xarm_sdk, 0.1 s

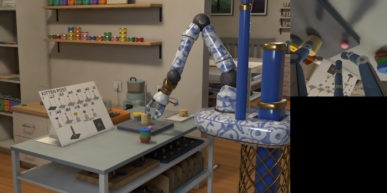R 426 192 100, 45 14 -88, -27 96 2, 54, tips 0 -75 146, 13 8 146, -13 8 146. Base. Camera -749 2000 620, 55 -81 -19, -83 -56 0
arm.set_servo_cartesian([426.1, 191.8, 99.8, 178.7, 27.9, -165.1])
arm.set_gripper_position(325)
arm.move_thumb(0.0, -75.2, 146.3)
arm.move_index(13.0, 7.8, 146.4)
arm.move_middle(-12.8, 8.1, 146.5)
base.move(0.0, 0.0, 0.0)

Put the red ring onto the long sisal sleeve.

arm.set_servo_cartesian([401.0, 237.8, 112.6, 178.8, 27.5, -165.0])
arm.set_gripper_position(328)
arm.move_thumb(0.0, -76.4, 146.1)
arm.move_index(13.0, 7.8, 146.3)
arm.move_middle(-13.0, 8.1, 146.5)
base.move(0.1, 0.0, 0.0)
